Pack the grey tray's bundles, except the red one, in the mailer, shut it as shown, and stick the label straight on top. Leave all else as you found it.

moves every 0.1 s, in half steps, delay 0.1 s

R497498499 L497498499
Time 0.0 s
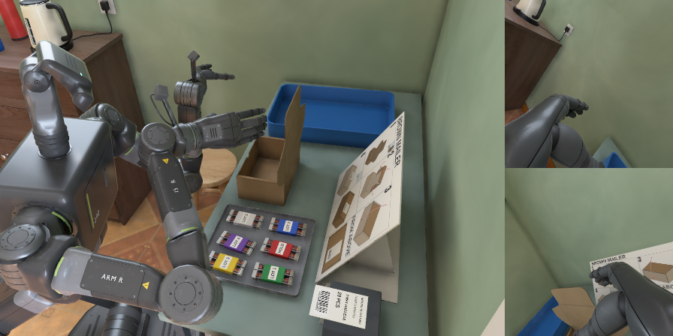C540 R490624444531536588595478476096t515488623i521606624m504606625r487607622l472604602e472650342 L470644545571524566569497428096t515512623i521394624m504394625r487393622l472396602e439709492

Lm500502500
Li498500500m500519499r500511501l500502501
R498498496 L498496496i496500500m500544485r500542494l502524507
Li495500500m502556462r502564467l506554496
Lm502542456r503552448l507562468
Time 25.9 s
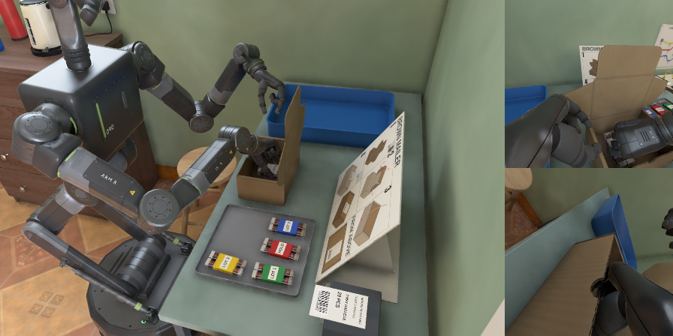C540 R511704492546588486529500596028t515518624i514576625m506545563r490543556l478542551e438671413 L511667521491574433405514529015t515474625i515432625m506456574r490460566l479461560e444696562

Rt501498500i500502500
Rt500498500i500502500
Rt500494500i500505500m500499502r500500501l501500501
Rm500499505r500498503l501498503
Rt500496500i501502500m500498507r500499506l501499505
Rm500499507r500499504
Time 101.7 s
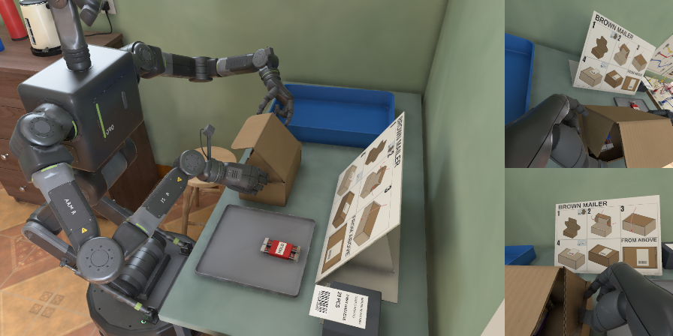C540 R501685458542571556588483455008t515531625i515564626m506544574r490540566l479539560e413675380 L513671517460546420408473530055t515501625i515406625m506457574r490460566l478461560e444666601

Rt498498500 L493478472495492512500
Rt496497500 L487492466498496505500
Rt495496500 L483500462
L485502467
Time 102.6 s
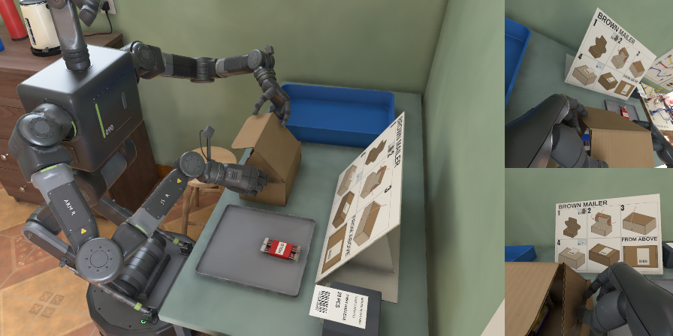C540 R501685458543571556588483455006t517532624i515564626m506544574r490540566l479539560e412676381 L510666508462538416410465525055t515501625i515406625m506457574r490460566l478461560e446667599

Rt491493501
hold
Rt491493502 L502500499
R499512498t491493502
Rt490492501
hold
L499500498499500498500t500498500i500503500
R499516498t489491501 L496506502495500487500t500497500i500504500
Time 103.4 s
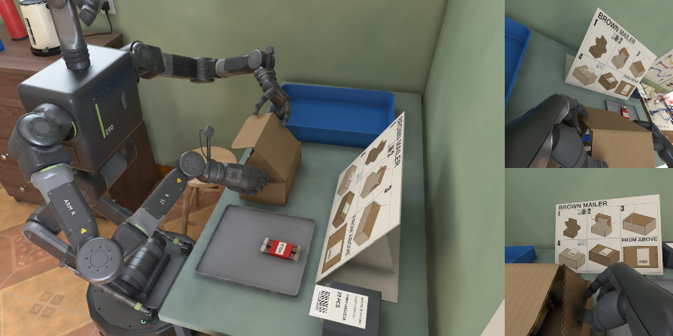C540 R501685458543570557588483455007t517532624i515564626m506544574r490540566l479539560e412676381 L510666508462538416410465525055t515501625i515406625m506457574r490460566l478461560e446667599

R499518498 L495512503492498475500t500490501i500510501m500500497r500500498l501500498
L493516504490498467500t500484501i500516501r500500497l501500497
Rt488491500 L494518501491500464500t501478500i501521500m500500497
Rt488490500 L496518500491500464500t500482499m500500497r500500497l501500497
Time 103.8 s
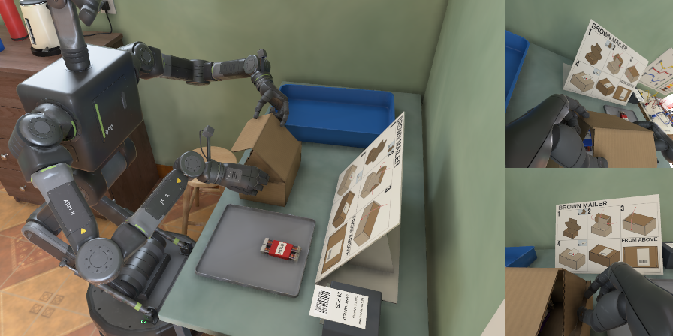C540 R501685458543570557588483455007t517532625i515564626m506544574r490540566l479539560e412676381 L510669509469539413405481526044t516494625i516413626m506457572r490460564l479461558e441670600

L499518498489500465500t500480496i501519496m500500497r500500497
Rt488489500 L499518498489500465500t499481496i501518496m500500497l500500498
Rt487489500 L502518499489500465500t498486497i500513497m500500497r499500497l500500498
L502518499489500465500t499493499i500507499m500500497l500500498
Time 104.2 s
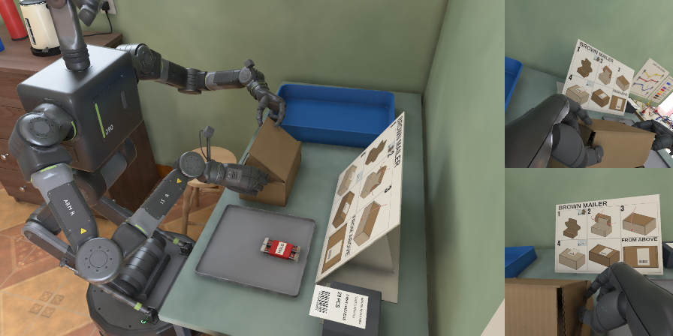C540 R501685458543570557588483455007t517532624i515564626m506544574r490540566l479539560e412676381 L509672509479539410404509526021t516478624i516429625m506457569r491460561l479461555e432679598

L500518500491498469500t499497500i499503500m500500498r500500498
Rt486489501 L500520500492498471500t499499500i500499500m500500501r500500501l500500501
L500522500493500472500t499499500m500500502
Rt486488501 L496526500494500480500t499499500i501498500r500500502
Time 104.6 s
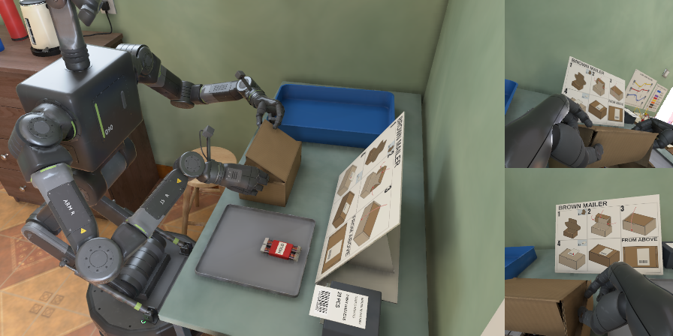C540 R501685458543570557588483455007t516532624i515564626m506544574r490540566l479539560e412676381 L509676509489536407409534524018t518478624i516432625m506457566r490460559l479461553e425690590

L494526501t498498499i500501500
Rt486487501 L495516503505508502500t498498499i500500501
L499506503515518508500t498501499i500497500
L502502504520522512500t497507500i499490500m500500502r500500501l500500501
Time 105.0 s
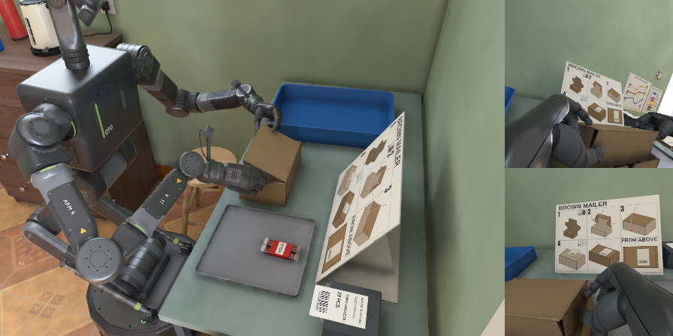C540 R501685458543570557588483455007t516532624i515564626m506544574r490540566l479539560e412676381 L507680510490536407413542526023t518480624i517428625m506456568r490460561l479461555e422694586

Rt486486500 L502500504522524516500t497512500i498486499m500500504r500500502l500500502
L502498504521522514500t497512500i498485500m500500505l500500504
L502496504521522514500t499507500i498489499m500500504r500500502
Rt486486500 L505494504521522514500t500501500i499498500r500500502
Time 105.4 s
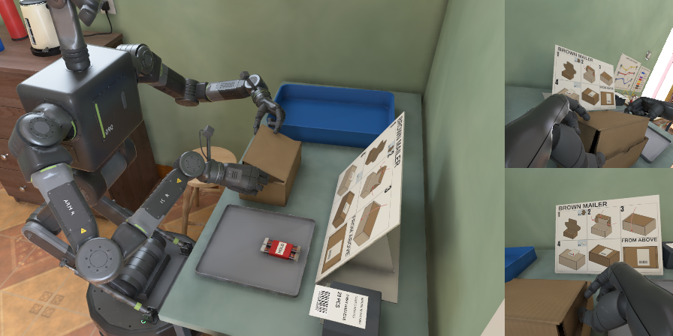C540 R501685458543570557588483455008t515531624i515564626m506544574r490540566l479539560e412676381 L506681511469548418416526547043t515493624i515412625m506457572r490460563l478461558e435683593

L506494504519520511500i500503500r500500502
L504496500513512507500i500506501m500500501r500500502
Lt500499500i500506501
Li500506500
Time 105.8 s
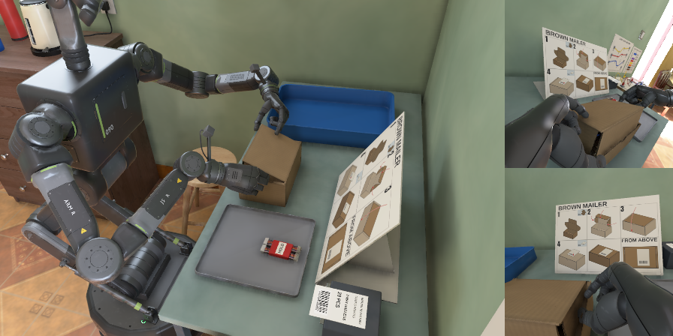C540 R501685458543570557587483455008t515530624i515564626m506544574r490540566l479539560e412676381 L507680512457554428421515559044t515492624i515411625m506457574r490460565l478461559e441679593

Li500507500
L499500498503502501500i499508500
L501502497512510501500i499508500
R497516499t486483500i500503500 L502504495523516502500i499508500
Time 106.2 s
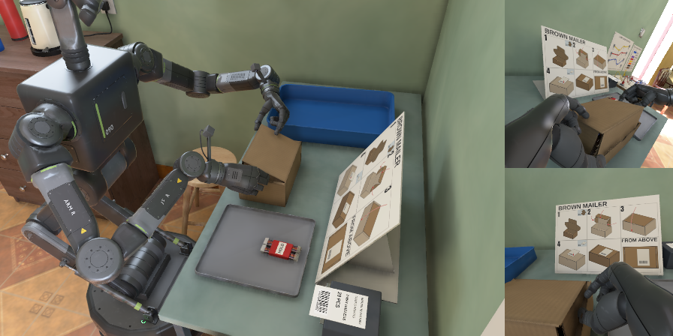C540 R501685458543570557588483455008t515530624i515564626m506544574r490540566l479539560e412676381 L507680512455555429422514560042t515492624i515412625m506457574r490460566l478461559e442678593

R499502494t486482499 L500506496527518504500i500508500
R499484485496500502500 L499510498528516506500
R497472472492502497500e499476480 L497512499527514509500
R496462462489504492500t503501501e493472474 L497514499525510510500
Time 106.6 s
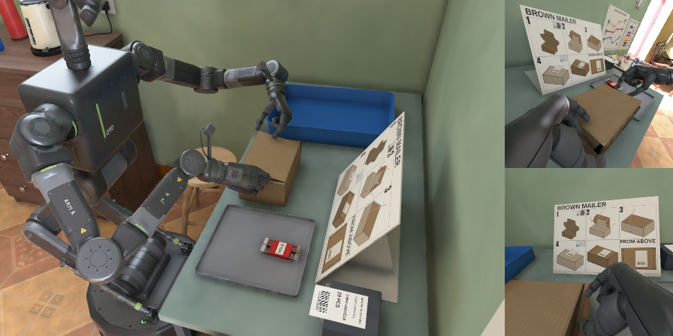C540 R501683456543572555587483455025t503515624i515566626m506544574r490540566l479539560e413675380 L507682513446565447430499571040t515492624i515418625m506457574r490460566l478461559e450673591

R495468442482506487500t511511501e481476467 L496518497522506507500i499502500
R496476423475508482500t512513501e467478463 L495520498519504506500i499501500
R498480413469510480500e460478462 L496512497i499500500
R498482413470510482500e460482466 L497504499505500502500t500498500i499504500
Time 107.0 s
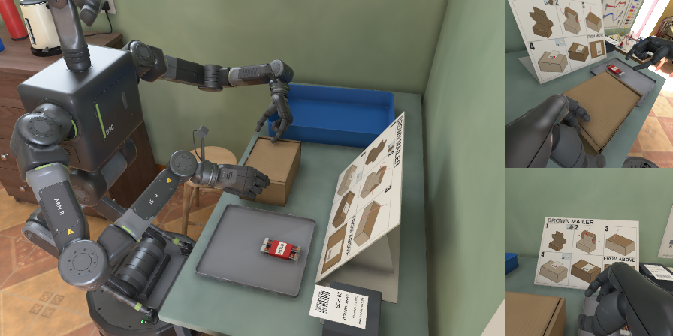C540 R501676442553574541582466454016t513524625i515566626m506544574r490540566l479539560e409669373 L507685513440569460433485573039t515491624i516419625m506457574r490460566l478461559e455670588

R500486412470510482500e457484468 L500484500t500492500i499509500
R502490411471510479500t501501500e456486471 L507462496502498499500t500488500i499512500
R503494411471510479500e453488475 L521452480498490492500t500488500i500512500
R505502410469510480500e454492481 L531462464497482486500t500490500i500512500
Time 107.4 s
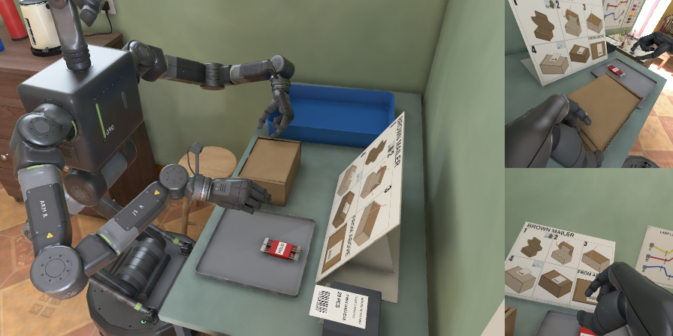C540 R502674422566572520572445458013t515527625i515566626m506544574r490540566l479539560e399665366 L509681512441570459432484572025t515483624i515428625m506457574r490460566l478461559e457668588

R506506407469512480500e456496484 L537466454496478479500t500490500i500505500
R507512404471512479500e458500488 L538472451495476478500t500490500i500505500
R509514403471510479500e461504491 L542472454494472476500t501498499i501504499
R510514405472510481500e468506494 L542468458496472475500t501493498i502512497m500500498r500499498l501500499
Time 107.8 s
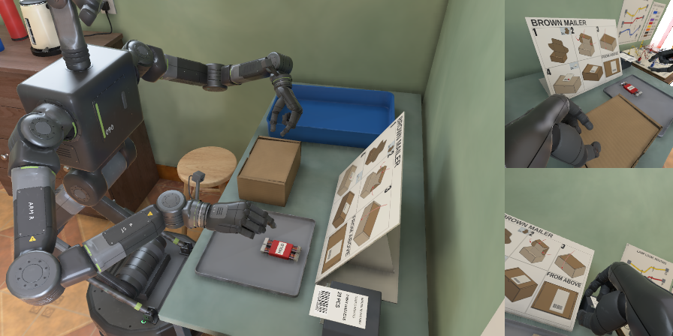C540 R505676398579562497558424470013t515527625i515566626m506544574r490540566l479539560e388664362 L519674501463577448418499557009t515471624i515438625m506457574r490460566l478461559e460668584

R510518405472510481500e473510500 L539466462496472475500t500497500i500501500m500499500r500500501l500500501
R510516405471510479500e480514506 L535466468495474478500t500494499i500504499m500500499r499500500l501500500
R517522415473510482500e496520509 L520478483497484486500t499502501i499495502m500500501r500500501l500500501
R529530425477508485500e515526517 Lt500501500i500499500
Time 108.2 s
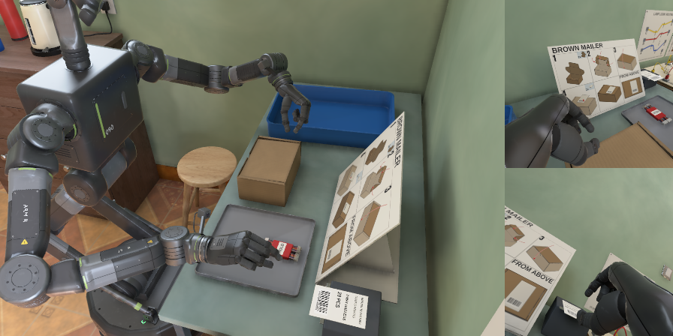C540 R508679379585549481546413481013t515527625i515566626m506544574r490540566l479539560e384665362 L527668494483579441411513543002t515467623i516442624m506456574r490460566l479461559e462668582

R550542445486504489500e539532527 Lt500494498i501506498m500500499r500500499l500500499
R560548467 Lt500499500i500498500m500500501r500500501l500501500
R541532488 Lt500500501
R513508498 Li499494502m500500501r500500501l500500501
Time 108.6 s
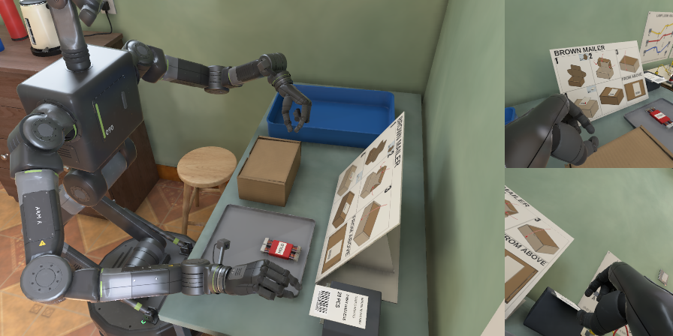C540 R519689367587543475541410488013t515527625i515566626m506544574r490540566l479539560e391672367 L528668494485579441410514542000t515465623i516443624m506456574r490460566l479461559e462669581

R498496501
hold
hold
hold
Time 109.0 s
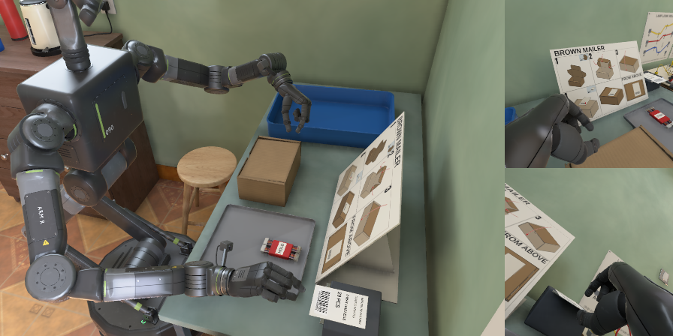C540 R519689367587543475541409488013t515527625i515566626m506544574r490540566l479539560e393673368 L527668494485579441410514542005t515467624i516439626m506456575r490460566l478461560e462669581

hold
R499496503
R499496503
hold
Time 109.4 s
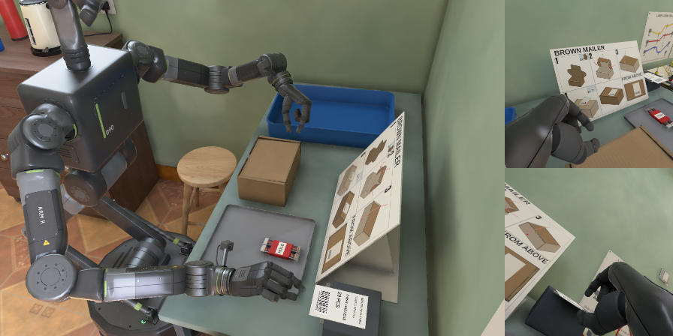C540 R519689368587543475541410488013t515527625i515566626m506544574r490540566l479539560e393673368 L528668494485579441410514542005t515467624i516439626m506456575r490460566l478461560e462669581

L498500501
hold
R508502498
R525508492
R535512489t500502499i500497499
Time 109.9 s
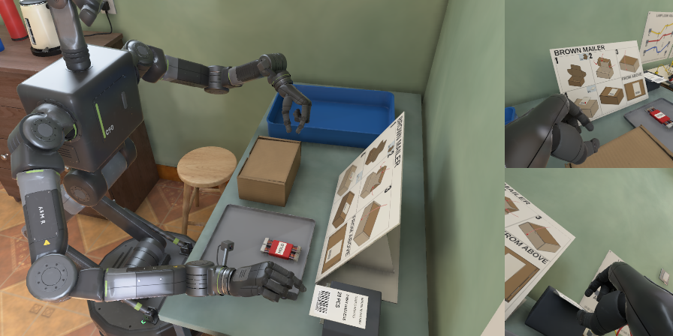C540 R520689367587543475541410488013t515527625i515566626m506544574r490540566l479539560e394673369 L528668494485579441410514542005t515467624i516439626m506456575r490460566l478461560e462669581

R535512489t500507498i500493498m500500499r500500499l500501499
R531510491t500503500i500497500m500500501r499500500l500501500
R528504493t500501500i500499500m500499500r500500499
R518500495t501504499i501496499m500500498r500500498l500500499
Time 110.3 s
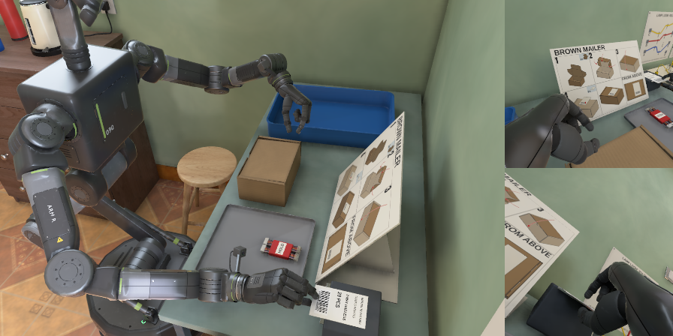C540 R528692365587543475541410488006t515532623i516561625m506544574r490540566l479539559e401674372 L528668494485579441410514542005t515467624i516439626m506456575r490460566l478461560e462669581

Rt500499500i499500500m499500500r501500500l500499500
Rt500503499i500497499m500500499l500500499
R498498501t499498501i499502501m500500502l500500501
Rt500502501i500498501
Rm500500501
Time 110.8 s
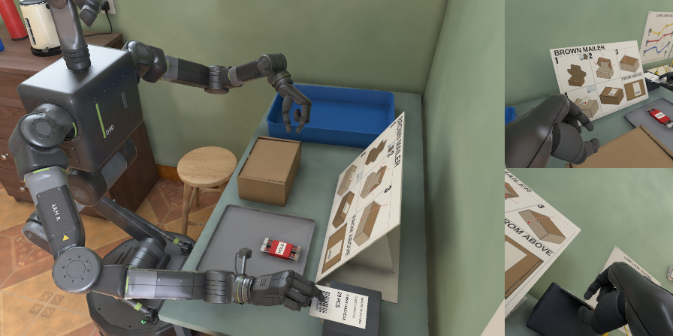C540 R530692364587543475541410488004t515533623i516560624m506544573r491540565l478539559e404674374 L528668494485579441410514542005t515467624i516439626m506456575r490460566l478461560e462669581

Rt500504500i500496500
Rt500505500i501494500
Rt500505500i501494500
Rt500504500i501495500
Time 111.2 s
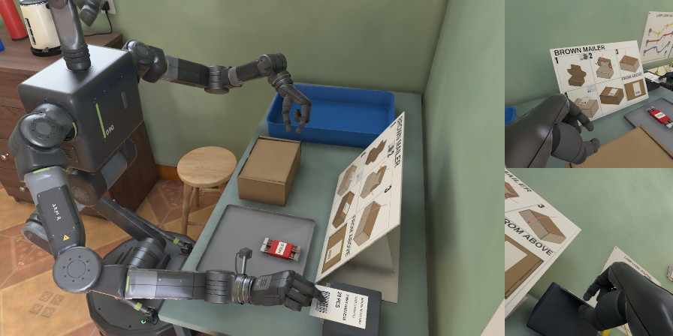C540 R531693364587543475541410488000t515536624i516557626m506544574r491540566l478539560e404674374 L528668494485579441410514542005t515467624i516439626m506456575r490460566l478461560e462669581

Rt500504500i500499499
Rt500504500
Rt500501500i500496499
Rt500504498i501491498m500500499r499500499l501500499
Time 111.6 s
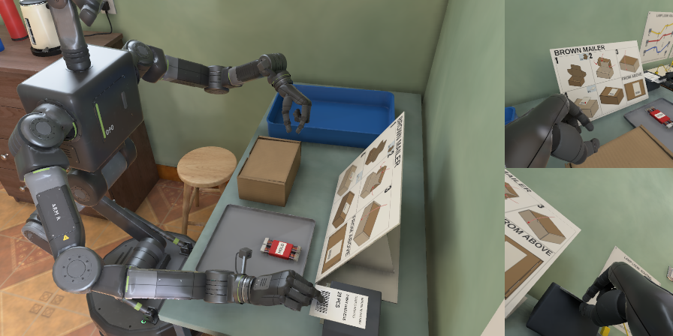C540 R531692364587543474541410488000t515540625i516556626m506544574r491540566l478539560e404674374 L528668494485579441410514542005t515467624i516439626m506456575r490460566l478461560e462669581

Rt500506497i502487496m500500497r499500497l501500497
Rt501508497
R497498499m500500497r500500497
R496486500i502490497m500500497r500500497l501500498
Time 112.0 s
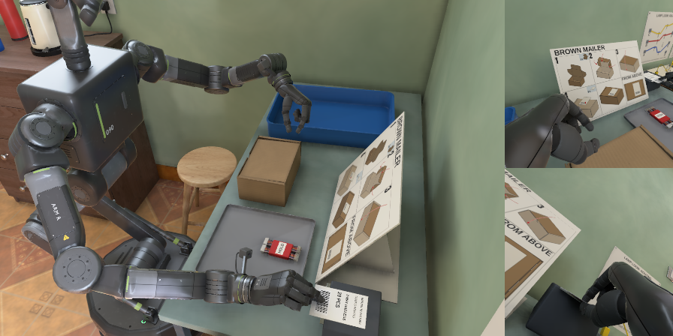C540 R531692364587542474540409488000t515540624i516553626m506544572r490540563l479539557e404674374 L528668494485579441410514542005t515467624i516439626m506456575r490460566l478461560e462669581

R494468501m500500497l501501498
R490452503m500500497r500500497l501501498
R482440505m500500497r500501497l500500498
R478428505e478474471
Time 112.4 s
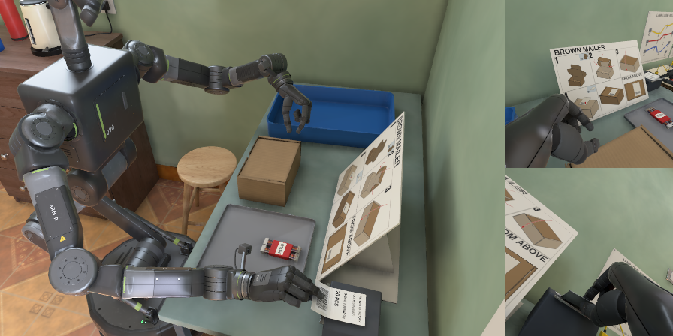C540 R530685364587543475541410488000t516541624i517551626m506544568r490540560l479540555e401672371 L528668494485579441410514542005t515467624i516439626m506456575r490460566l478461560e462669581

R475420508i501493497m500500497r500501497l500500498e476466467
R467420515e473466469
R459430526e467468472
R446450539m500501498r500501499l500501499e465476475
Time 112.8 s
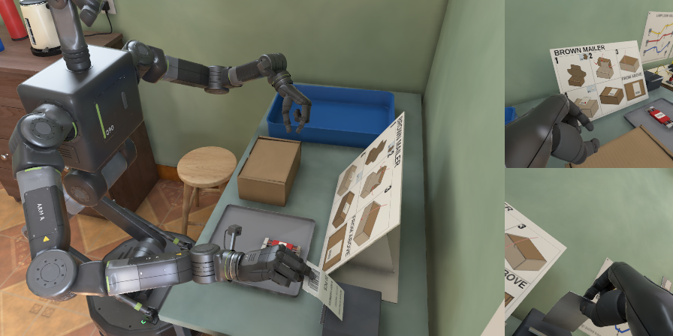C540 R524671366587543475541410488000t515541624i517552625m506544565r490541557l479540553e396666365 L528668494485579441410514542005t515467624i516439626m506456575r490460566l478461560e462669581

R437468553e460484480
R433484566500502500500e464492487
R434488577r499502499l500501499e472498494 L498496501
R446492586e490510503
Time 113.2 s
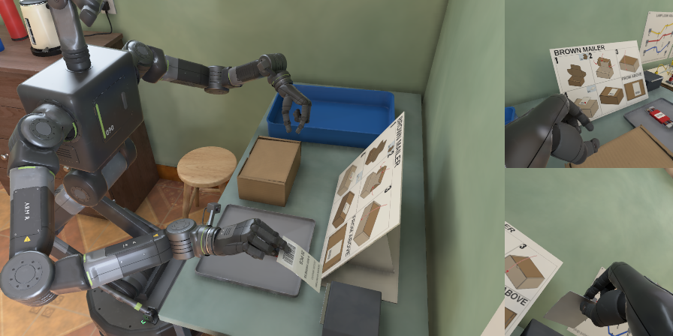C540 R512663377587543474541410487000t515541624i517552625m506545563r490542556l478541552e388662361 L528668494485579441410514542005t515467624i516439626m506456575r490460566l478461560e462669581

R460496593e509522513
R476498602e531534525
R485498607e545542535
R488496607e551546543
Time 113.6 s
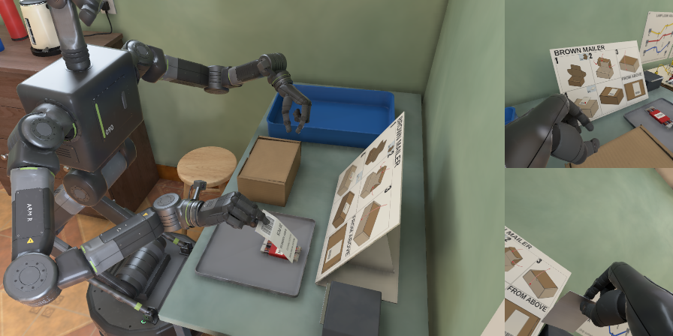C540 R502663400586543474541410487000t515541624i517552625m506545563r490543556l478542551e392669365 L528668494485579441410514542005t515467624i516439626m506456575r490460566l478461560e462669581

R487496610e556548552
R488496607e557546558
R489498609e557544567
R488498607e555542573
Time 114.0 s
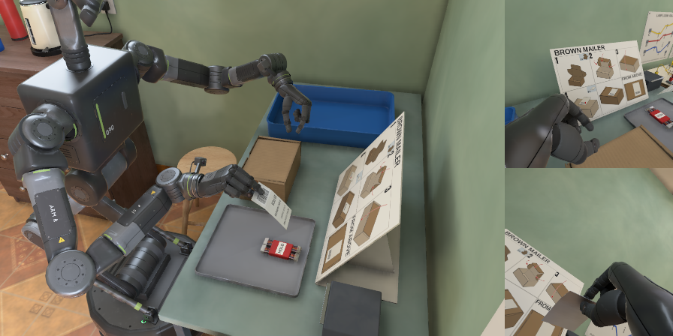C540 R500662421587543474541410487000t515541624i517552625m506545563r490543556l478542551e401677374 L528668494485579441410514542005t515467624i516439626m506456575r490460566l478461560e462669581

R487498606e554540578
R489498605e550536584
R490498604e548530588
R491500601e543524588
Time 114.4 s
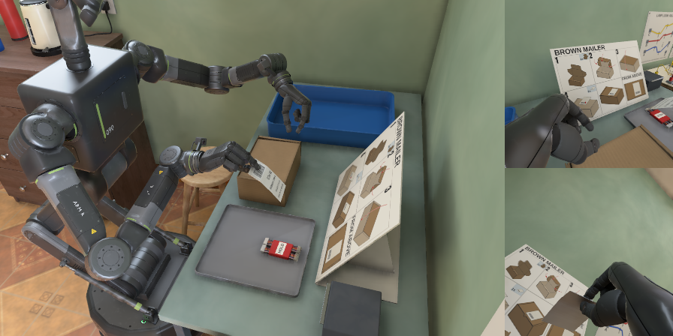C540 R498662445587543473541410488000t515541624i517552625m506545563r490543556l478542551e412685391 L528668495485579441410514542005t515467624i516439626m506456575r490460566l478461560e462669581

R497504598e537518589
R503506593e533512586
R507510588e528506585
R511512587e524504582
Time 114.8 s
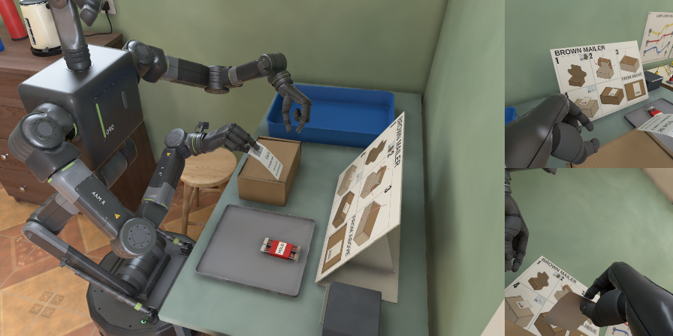C540 R498663466586543473541410488000t515541624i517552625m506545563r490543556l478542551e421689411 L528668495485579441410514542005t515467624i516439626m506456575r490460566l478461560e462669581

R512510579e528492571
R507506548e523488540
hold
hold
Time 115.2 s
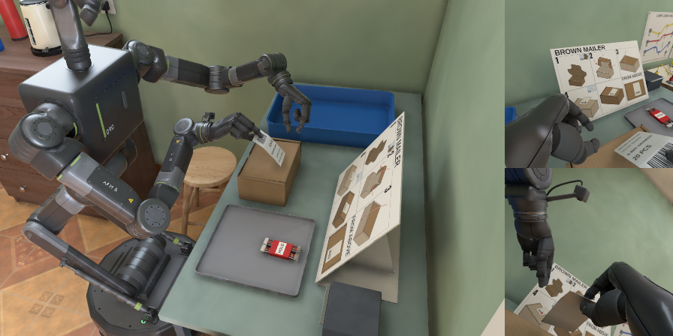C540 R501666483587542473541409488000t515541624i517552625m506545563r490543556l478542551e426688425 L528668495485579441410514542005t515467624i516439626m506456575r490460566l478461560e462669581

hold
hold
hold
R497498499
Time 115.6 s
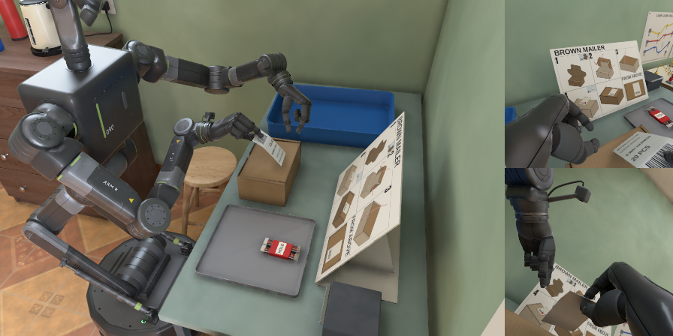C540 R501666482587543474541410488000t515541624i517552625m506545563r490543556l478542551e426688424 L528668494485579441410514542005t515467624i516439626m506456575r490460566l478461560e462669581

R495498498
hold
R496498497t502507498
hold
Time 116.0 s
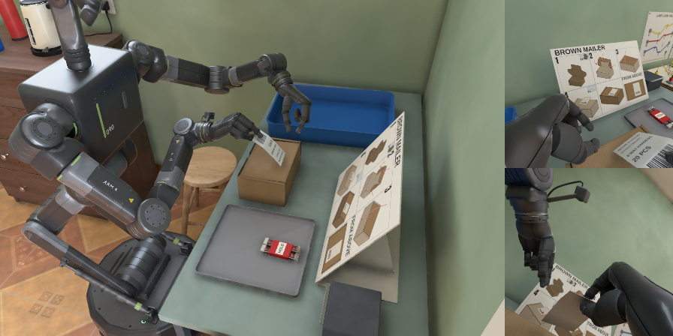C540 R500666482587543474541410488000t515541624i517552625m506545563r490543556l478542551e426689424 L528668495485579441410514542005t515467624i516439626m506456575r490460566l478461560e462669581

hold
R493522499
R489548501
R487554502
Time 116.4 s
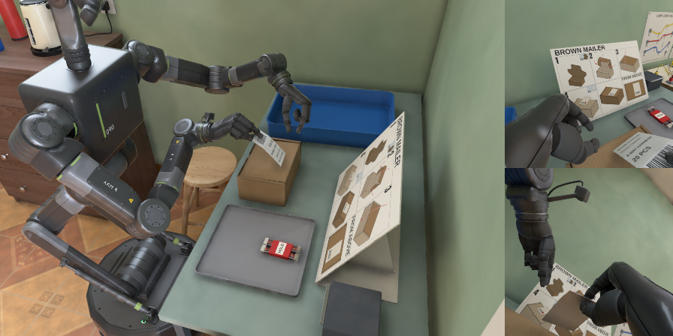C540 R500668482587543474541410487000t516541624i517552625m506545563r490543556l478542551e425689424 L528668495485579441410514542005t515467624i516439626m506456575r490460566l478461560e462669581

R486550503e484512499
R483540502
R481532503
R487516502
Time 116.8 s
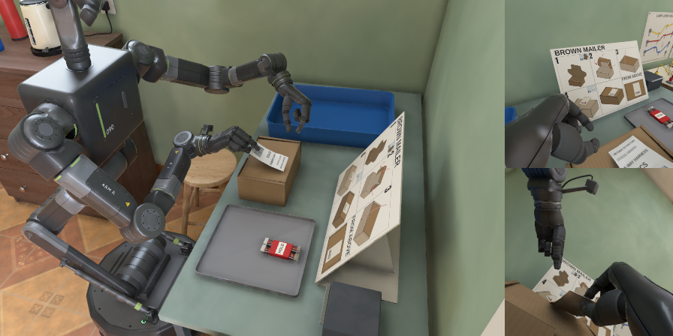C540 R497679483587543474541410488000t516541624i517552625m506545563r490543556l478542551e421693424 L528668495485579441410514542005t515467624i516439626m506456575r490460566l478461560e462669581

hold
R497498499
hold
hold
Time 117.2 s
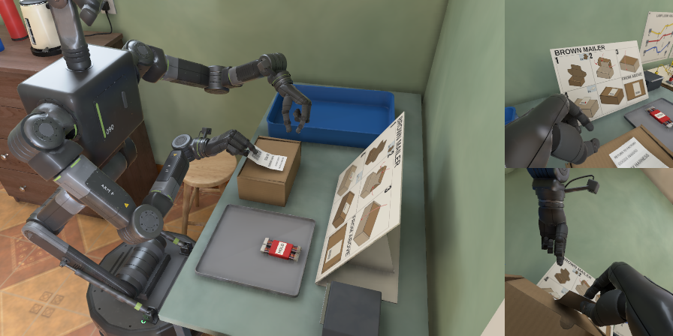C540 R496682483587543474541410488000t516541624i517552625m506545563r490543556l478542551e420694424 L528668495485579441410514542005t515467624i516439626m506456575r490460566l478461560e462669581

R501498502500504500500
R504498503500506500500
R506496504499508498500
R505498502499508498500
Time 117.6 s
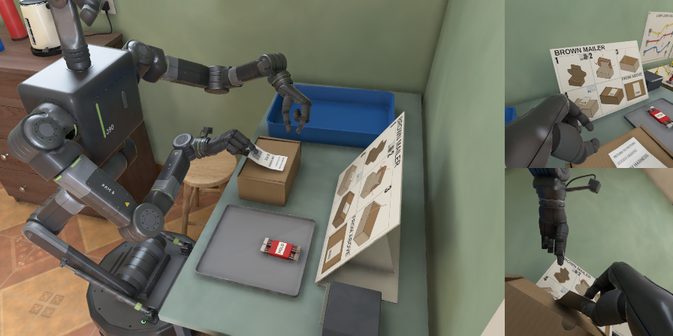C540 R496682484586543472541410487000t516541624i517552625m506545563r490543556l478542551e420694426 L528668495485579441410514542005t515467624i516439626m506456575r490460566l478461560e462669581

R503498501
hold
hold
hold
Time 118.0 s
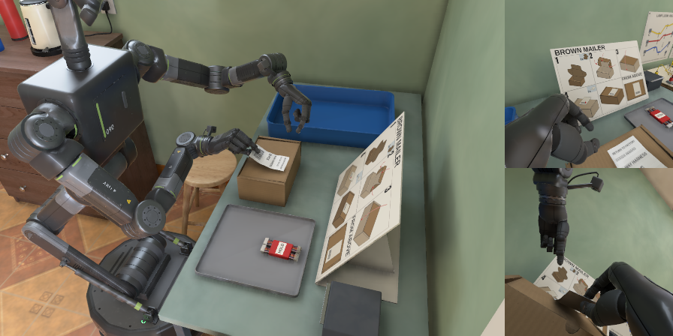C540 R498682484585542468540409486000t516541624i517552625m506545563r490543556l478542551e421693428 L528668495485579441410514542005t515467624i516439626m506456575r490460566l478461560e462669581

L483516466504500498500
L467536436507500496500
L460546422507498496500
L463542429507498496500
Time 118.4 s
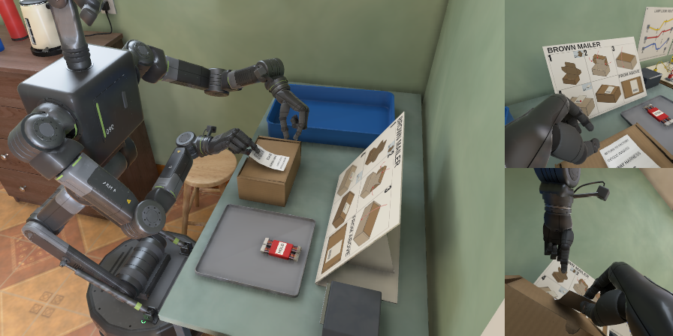C540 R498682484585542469540409486000t516541624i517552625m506545563r490543556l478542551e421693428 L524673488486581443410514542005t515467624i516439626m506456575r490460566l478461560e462671578

L474542453
L487540480502500499500
L495536494
L496528497
